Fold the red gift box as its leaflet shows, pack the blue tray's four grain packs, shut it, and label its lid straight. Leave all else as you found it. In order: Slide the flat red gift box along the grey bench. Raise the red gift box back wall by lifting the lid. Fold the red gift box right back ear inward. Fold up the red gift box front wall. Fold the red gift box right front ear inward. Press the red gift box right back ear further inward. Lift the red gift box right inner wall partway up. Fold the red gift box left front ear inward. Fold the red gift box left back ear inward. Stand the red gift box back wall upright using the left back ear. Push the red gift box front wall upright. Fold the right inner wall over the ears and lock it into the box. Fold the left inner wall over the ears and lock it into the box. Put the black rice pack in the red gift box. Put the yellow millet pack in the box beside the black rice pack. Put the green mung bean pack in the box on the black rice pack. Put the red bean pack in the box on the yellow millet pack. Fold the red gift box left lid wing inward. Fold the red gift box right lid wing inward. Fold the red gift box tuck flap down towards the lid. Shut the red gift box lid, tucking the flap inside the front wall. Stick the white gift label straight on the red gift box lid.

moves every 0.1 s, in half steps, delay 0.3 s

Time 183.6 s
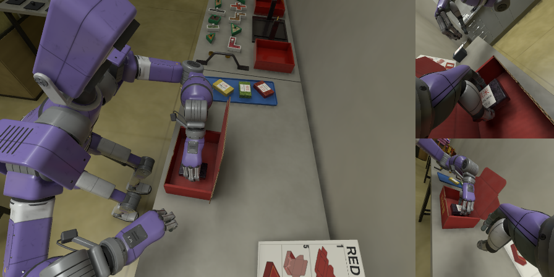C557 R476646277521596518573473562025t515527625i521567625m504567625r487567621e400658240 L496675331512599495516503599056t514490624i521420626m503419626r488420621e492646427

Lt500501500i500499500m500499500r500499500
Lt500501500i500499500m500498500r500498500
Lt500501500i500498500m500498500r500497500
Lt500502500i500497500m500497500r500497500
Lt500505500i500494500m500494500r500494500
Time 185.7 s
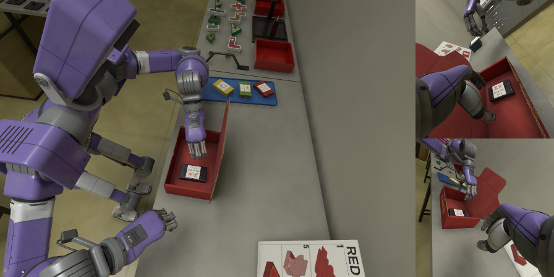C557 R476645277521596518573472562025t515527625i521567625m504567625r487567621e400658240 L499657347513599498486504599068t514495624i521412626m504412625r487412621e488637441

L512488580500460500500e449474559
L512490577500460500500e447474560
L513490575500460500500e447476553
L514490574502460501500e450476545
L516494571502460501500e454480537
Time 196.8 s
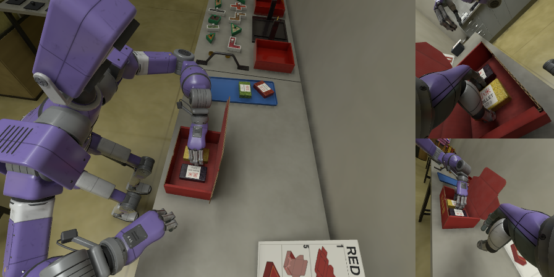C557 R476646277521596518573473562025t515527625i521567625m504567625r487567621e400658240 L500680351512599495515503599068t515495624i521412625m504412625r487412622e481647447

L504442541500482500500
L510470563500470500500
L510490576499464502500
L511494581499462502500
L511494581502464501500
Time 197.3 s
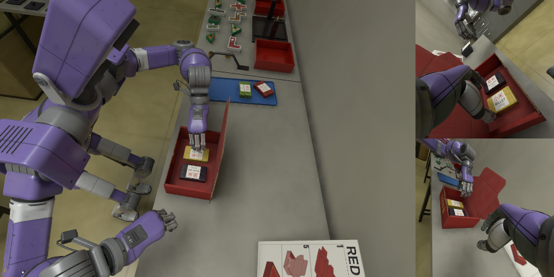C557 R476646277521596518573472562025t515527625i521567625m504567625r487567621e400658240 L500660357513599496506503600068t515495624i521412625m504412625r487411622e483637449

L511494581502464501500
L511496581500462500500
L514496584500462500500
L520496583501462498500
L526498581502462501500
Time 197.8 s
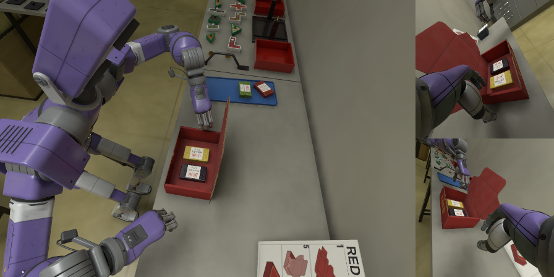C557 R476646277521596518573472562025t515527625i521567625m504567625r487567621e400658240 L503658378512599500472504596068t515495624i521412625m504412625r487411622e467631466

L536500581502462501500
L548502582500462500500
L557504584501462498500
L561504582500462500500
L562504583500462500500
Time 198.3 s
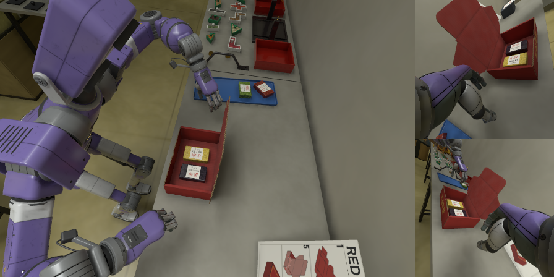C557 R476646277521596518573472562025t515527625i521567625m504567625r487567621e400658240 L510657400511599504441503580068t515495624i521412625m504412625r487411622e449623477

L564506581501462498500
L566510576501462498500
L568512570501462498500t500502500i500498500m500497500r500498500
L573518566503462500500t500503500i500497500r500497500
L575522560502464501500
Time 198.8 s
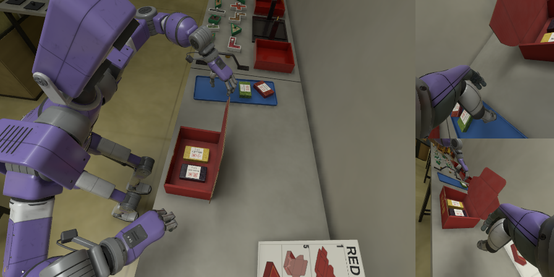C557 R476645277521596518573472562025t515527625i521567625m504567625r487567621e400658240 L526659422510599508417504555068t515495624i521412625m504412625r487411622e444621479

L581524555500464500500e549524479
L584526552501462498500
L587526551502462497500
L577528547501466498500
L549518528501478498500
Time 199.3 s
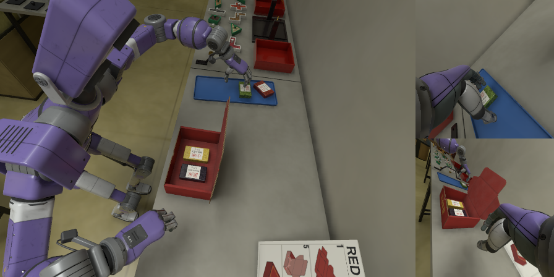C557 R476646277521596518573473562025t515527625i521567625m504567625r487567621e400658240 L546664439506599510403503524073t515497624i521409625m504409625r487409622e452626475

L520506507
L503500500
hold
L500504497
L503526490
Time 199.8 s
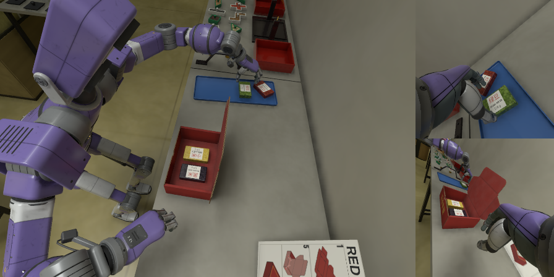C557 R476645277521596518573473562025t515527625i521567625m504567625r487567621e400658240 L559668447504599512400503504073t515497624i521409625m504409625r487409622e463631469

L505550484
L503562487
L501556496
L498534499
hold
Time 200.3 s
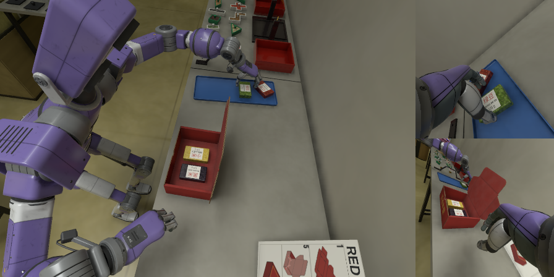C557 R476646277521596518573473562025t515527625i521567625m504567625r487567621e400658240 L559675445504599512400504504073t515497624i521409625m504409625r487409622e463633469

L500500500
Lt500497500i500504500m500503500r500503500
Lt500491500i500509500m500508500r500508500
Lt500488500i500513500m500512500r500512500
Lt499489500i500512500m500512500r500512500
Lt499500500i500501500m501500500r500506500
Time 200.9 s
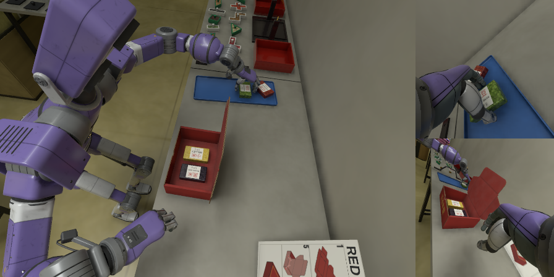C557 R476646277521596518573473562025t515527625i521567625m504567625r487567621e400658240 L559681445504599512400504504072t515497624i521410625m504410625r487409622e463635468

Lt500494500i500501500m500498500r501500500
Lt500488499i500502499m500499499r501500500
Lt500486499i500505500m500502499
L500494500t500488499r500501500
L500462500t500488499i499508500m500504500
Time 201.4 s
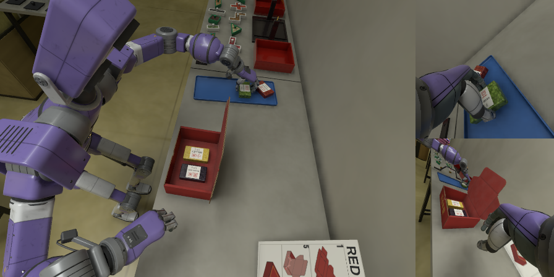C557 R476646277521596518573473562025t515527625i521567625m504567625r487567621e400658240 L559681445504599512400504504058t515492625i521419625m504418626r487420622e463635468

L497428498
L485420491500506500500
L468432483500514500500i500508499r500502500e483472515
L448452473500524500500e466470524
L429466461500532500500
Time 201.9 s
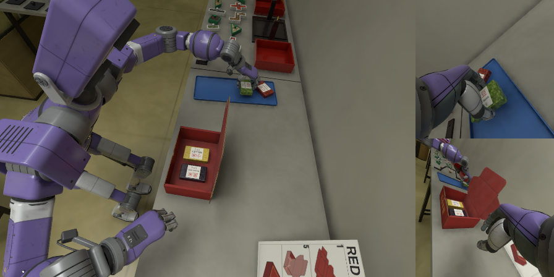C557 R476646277521596518573473562025t515527625i521567625m504567625r487567621e400658240 L559674445504599512400504504056t516489624i521419626m504418625r488419622e463633469

L417478454499538502500r500502499
L413482449499540502500
L417484444499540502500
L421486439499540502500
L425490430499540502500
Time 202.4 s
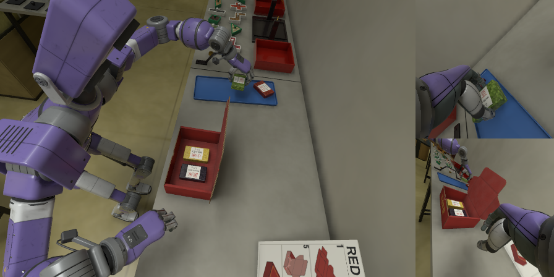C557 R476646277521596518573473562025t515527625i521567625m504567625r487567621e400658240 L545662437507599511404504526056t515489624i521419625m504418626r488421622e454626475

L430492424499538502500
L434494419499538502500
L433494416500540500500
L436496413500540500500
L440496414499538502500
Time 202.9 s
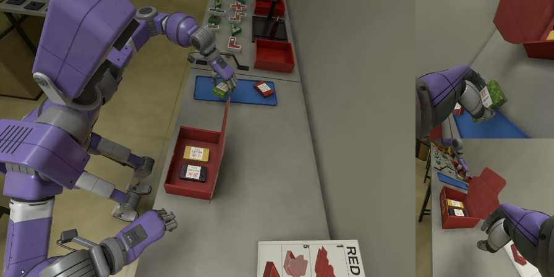C557 R476645277521596518573473562025t515527625i521567625m504567625r487567621e400658240 L524658420510599508419504558056t515489624i521419625m504418626r488422621e444621479

L444496409499538502500
L453496406499538502500e559524475
L463498401499536502500
L474500399500534500500
L479502396500534500500
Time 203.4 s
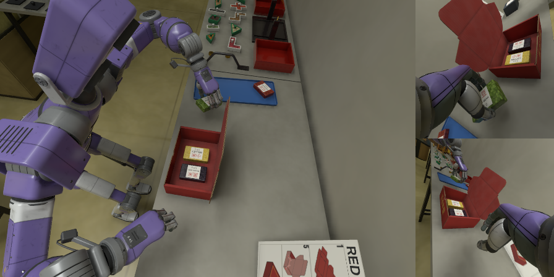C557 R476645277521596518573473562025t515527625i521567625m504567625r487567621e400658240 L508657397513599504444504583056t515489624i521419625m504418626r488422621e450624477

L482500395499534502500
L482500393499534502500
L482502395498532499500e577518410
L480502394498532499500e569512407
L482500393498532499500e563510402
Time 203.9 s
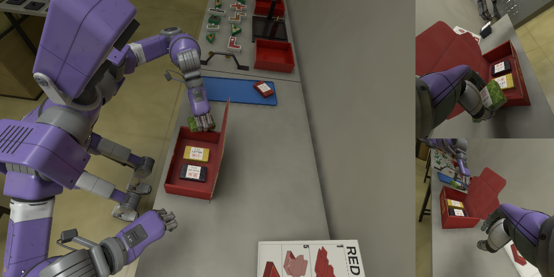C557 R476645277521596518573473562025t515527625i521567625m504567625r487567621e400658240 L501657370512599500473503596056t515489624i521419625m504418626r488422621e473633462

L484500397500532500500e554508400
L484504402500532500500
L487522425498524499500
L491536456498514499500
L497528485
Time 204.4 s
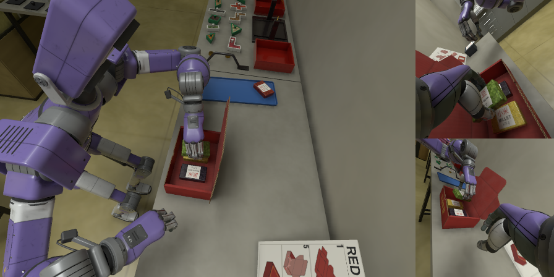C557 R476646277521596518573473562025t515527625i521567625m504567625r487567621e400658240 L496658342512599497503503600056t515489624i521419625m504418626r488422621e491637437

L500510497
L500500500
L500500500
L500504500
L502520501
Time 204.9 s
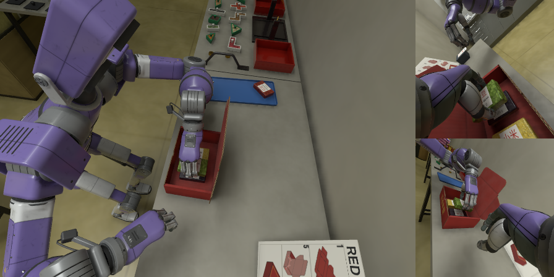C557 R476645277521596518573473562025t515527625i521567625m504567625r487567621e400658240 L494663331512599495515503599056t515489624i521419625m504418626r488422621e494640426

L503538500500502500500
L503546500
L501540498
L500530500
L500522500t500491500i500506500r500501500
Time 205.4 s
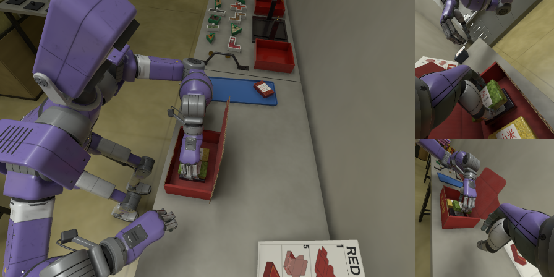C557 R476646277521596518573473562025t515527625i521567625m504567625r487567621e400658240 L495669331511599495515503599056t515489624i521419625m504418626r488422621e493643427

Lt500497500i500502500m500501500r500500501
Lt500501500i500499500m500499500r500499500
Lm500498500r500498500
Lt500501500i500498500m500498500r500497500
Lt500502500i500497500m500497500r500496500
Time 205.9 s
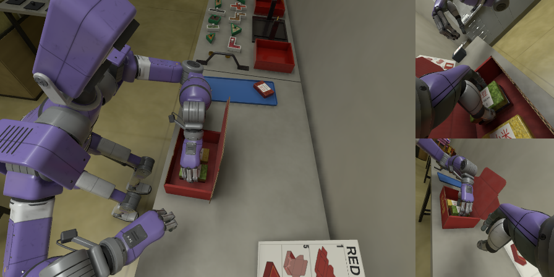C557 R476645277521596518573472562025t515527625i521567625m504567625r487567621e400658240 L495674330512599494516504599057t515490625i521418626m504418626r488422621e491647428

Lt500504500i500495500m500495500r500493501
Lm500496500r500491501
L500500500t500502500r500494501
Lr500498500
L500492500
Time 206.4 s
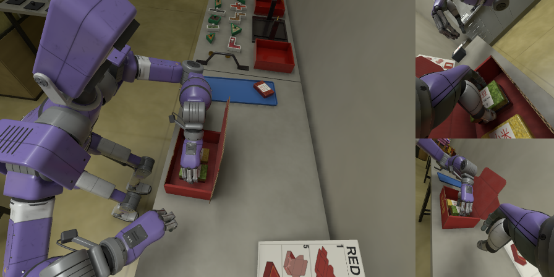C557 R476646277521596518573473562025t515527625i521567625m504567625r487567621e400658240 L495675331512599495515503599066t515494625i521413626m504413626r488415621e491647428

L500456503
L501420508500498500500t500499500
L504424534500488500500e505452526
L510450563500476500500
L516474591500468500500
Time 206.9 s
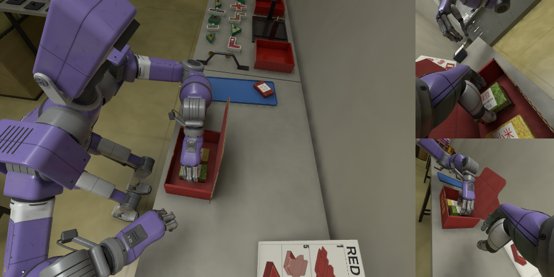C557 R476646277521596518573473562025t515527625i521567625m504567625r487567621e400658240 L495669331512599495515504599068t515495625i521412625m504412626r488412622e492645427

L519488603500462500500
L520496609502460501500
L518496607502462501500
L520494609500462500500
L520494606500462500500
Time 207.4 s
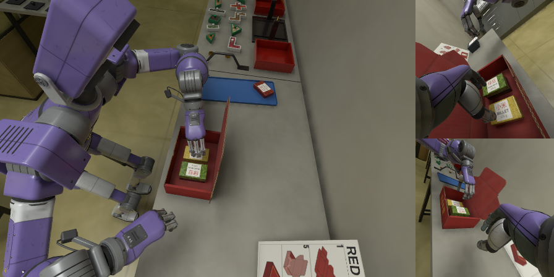C557 R476645277521596518573472562025t515527625i521567625m504567625r487567621e400658240 L499659351513599497490504599068t515494625i521412625m504412626r488412622e487637443

L520496606502462501500
L520496606502462501500
L526496603500460500500
L534496594500462500500
L544500584502462501500
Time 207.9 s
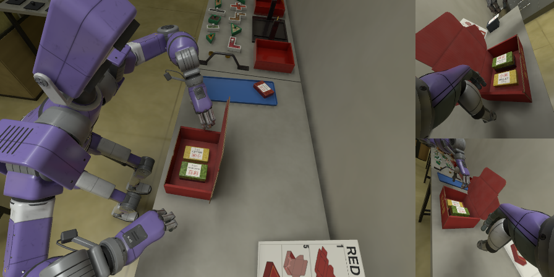C557 R476646277521596518573472562025t515527625i521567625m504567625r487567621e400658240 L504658380512599502456504590068t515494625i521412625m504412626r488412622e467631467

L554502577502460501500
L561504572501460498500
L562504570501460498500
L562504567500462500500
L563502566500460500500
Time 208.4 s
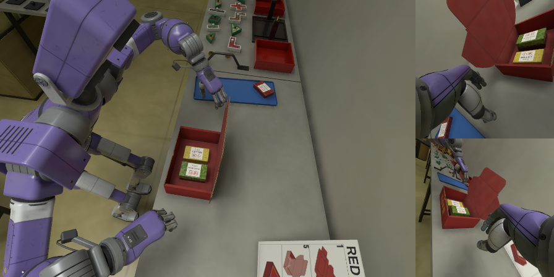C557 R476646277521596518573472562025t515527625i521567625m504567625r487567621e400658240 L514657403510599506427503568068t515494625i521412625m504412626r488412622e450624477

L563502566501462498500
L564504567501460498500e519504492
L566506566501460498500e523506490
L568506560501462498500t500503500i500497500m500497500r500497500e532512484
L571510552500462500500e541518479
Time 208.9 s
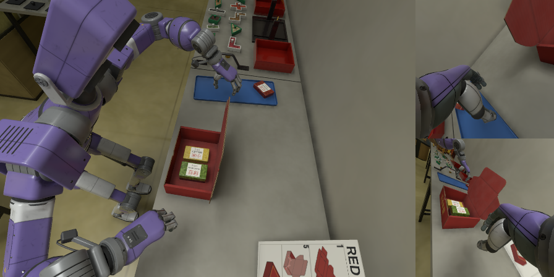C557 R476645277521596518573472562025t515527625i521567625m504567625r487567621e400658240 L531658421508599510408504539068t515494625i521412625m504412626r488412622e450624476

L576512546500462500500
L580514541503460500500
L582516535503462500500
L585518530501462498500
L586518529501462498500
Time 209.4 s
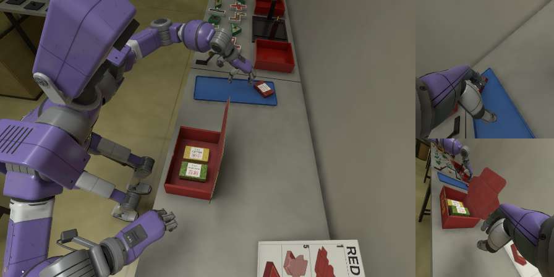C557 R476646277521596518573473562025t515527625i521567625m504567625r487567621e400658240 L549661436503599511400503504073t515497625i521410626m504409626r488409622e459628472

L586518529501462498500
L588518527501462498500
L583518526502464497500
L579516525502466497500
L553510516501476498500
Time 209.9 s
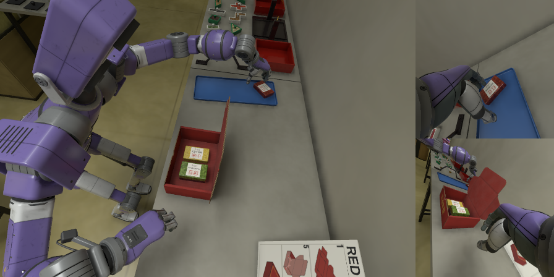C557 R476645277521596518573473562025t515527625i521567625m504567625r487567621e400658240 L571665445499599512405502469073t515497625i521409626m504409626r488409622e477633457

L524504505
hold
hold
hold
hold
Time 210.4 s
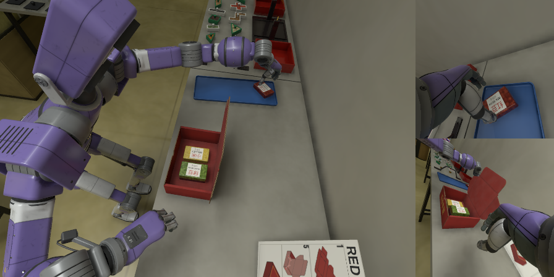C557 R476646277521596518573473562025t515527625i521567625m504567625r487567621e400658240 L585668450496599512414503450073t515497625i521409625m504409626r488409622e491631439

L501500498
L501500498
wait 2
L497526498
L494552498
L494562501e491524508
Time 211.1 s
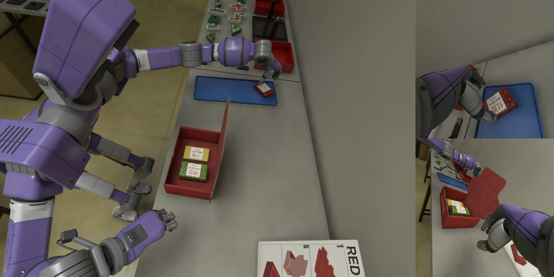C557 R476646277521596518573473562025t515527625i521567625m504567625r487567621e400658240 L585668449497599512413503450073t515497625i521409625m504409626r488409622e491631439

L497552500e495516504
L500532500
L500512500
hold
Lt500498500i500502500m500503500r500503500
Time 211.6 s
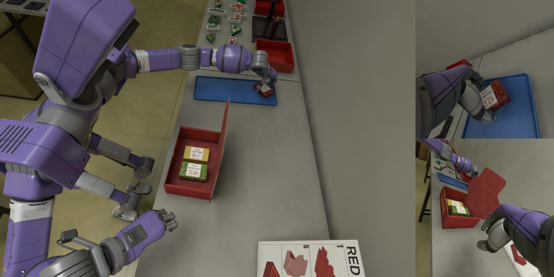C557 R476645277521596518573473562025t515527625i521567625m504567625r487567621e400658240 L584680449497599512413503450073t515497625i521409625m504409626r488409622e489635440

Lt500492500i500508500m500508500r500508500
Lt500489500i500512500m500512500r500512500
Lt500489500i500512500m500512500r500512500
Lt500495500i500499500m500511500r500506500
Lt500496500i499500500m500499500r500501500
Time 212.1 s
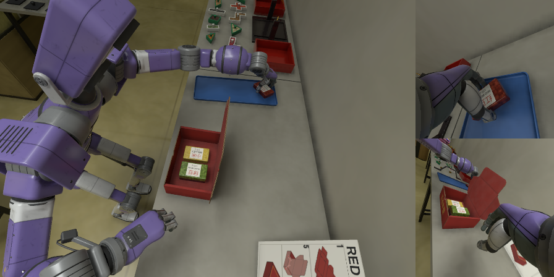C557 R476646277521596518573473562025t515527625i521567625m504567625r487567621e400658240 L584681449497599512413503450063t515492625i521415626m504414626r488414622e489636440

Lt500490500i500502500m500498499
Lt500486499i500506500m500500499
L500494500t499488499m500502499
L500462500t499488499i500508499m500505499
L498428499
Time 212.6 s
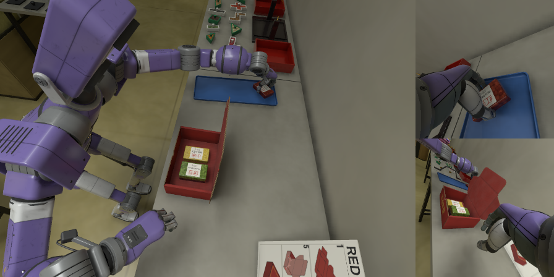C557 R476646277521596518573473562025t515527625i521567625m504567625r487567621e400658240 L584681449497599512413503450057t516490625i521418626m504418626r487419622e489636440

L485420493500506500500
L469434488500514500500i500507499
L446456481500524500500
L428474475500532500500
L415484470502538501500e428500584
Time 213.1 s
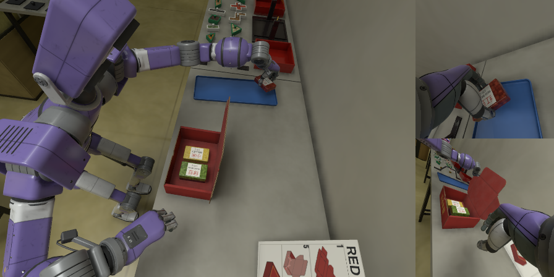C557 R476646277521596518573473562025t515527625i521567625m504567625r487567621e400658240 L582668448497599512412504452056t515489625i521419625m504418625r487419622e489632442

L413488469499540502500
L412490467499540502500
L414490467499540502500
L415490463499540502500
L418490460499540502500
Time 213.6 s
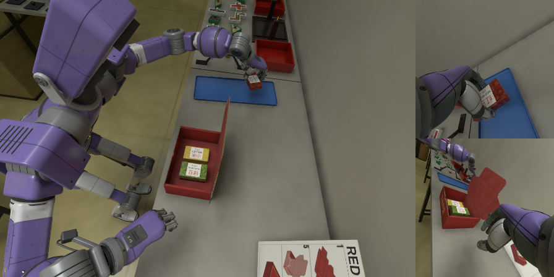C557 R476646277521596518573472562025t515527625i521567625m504567625r487567621e400658240 L563661441502599513402505481056t515489625i521419625m504418625r487419622e473632461

L421492455498540503500
L425494450498540503500
L430494444499540502500
L432494438499540502500
L436496433499540502500
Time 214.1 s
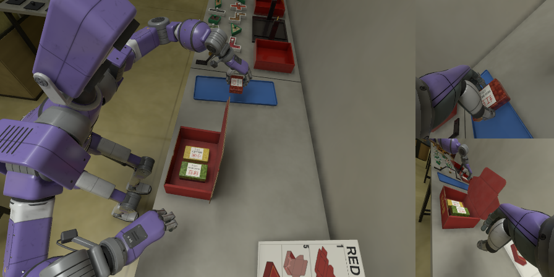C557 R476645277521596518573472562025t515527625i521567625m504567625r487567621e400658240 L541659431506599512402504517056t515489625i521419625m504418625r487419622e457627473

L437496431499540502500
L437496431499540502500
L437496431499540502500
L438498430499540502500
L440498431499538502500
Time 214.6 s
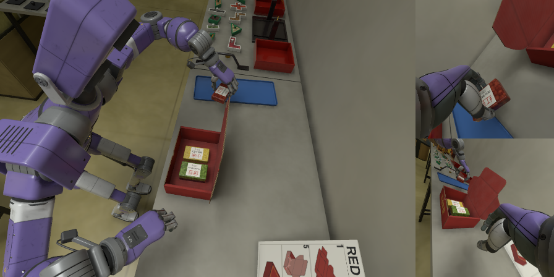C557 R476646277521596518573473562025t515527625i521567625m504567625r487567621e400658240 L524658414510599509414504551056t515489625i521419625m504418625r487419622e450624477

L447496431499538502500
L457496432500538500500e533510487
L466498429500540500500
L476500429499540502500
L482500425499540502500
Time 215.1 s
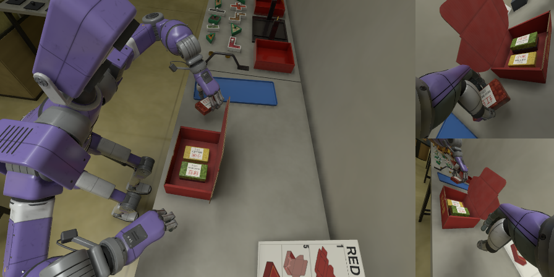C557 R476645277521596518573473562025t515527625i521567625m504567625r487567621e400658240 L509657396512599505437503578056t515489625i521419625m504418625r487419622e451625476

L488500427500538500500
L489500426500540500500
L490500424499540502500
L490500427499538502500
L490502427498540499500
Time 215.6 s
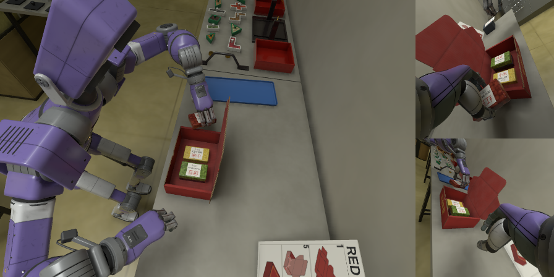C557 R476645277521596518573473562025t515527625i521567625m504567625r487567621e400658240 L504657376513599501469503595056t515489625i521419625m504418625r487419622e466630468

L490502427498540499500
L491504430500538500500
L493520447500526500500
L494536468500516500500
L497530488
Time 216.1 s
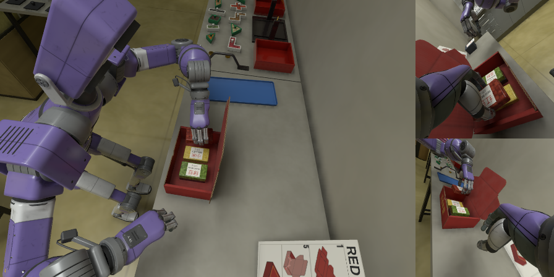C557 R476645277521596518573473562025t515527625i521567625m504567625r487567621e400658240 L501658357512599496505504600056t515489625i521419625m504418625r487419622e482636451

L500512497498502499500
hold
Li499506500m501504500
hold
hold
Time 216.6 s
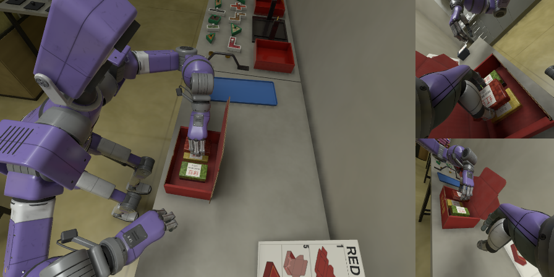C557 R476646277521596518573473562025t515527625i521567625m504567625r487567621e400658240 L500663351512599495515504599056t515489625i521419625m504418625r487419622e486641444

hold
L499500502
hold
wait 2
L499520502
L496540502e490512507
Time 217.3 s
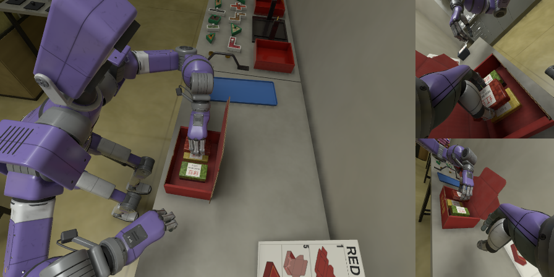C557 R476646277521596518573473562025t515527625i521567625m504567625r487567621e400658240 L500663351512599494515504599056t515489625i521418625m504418626r487419622e485641445

L496546502e487514510
L497538500
L500530500
L500524500t500491499i500505500m500503499
Lt500497500i500502500m500501500r500501500
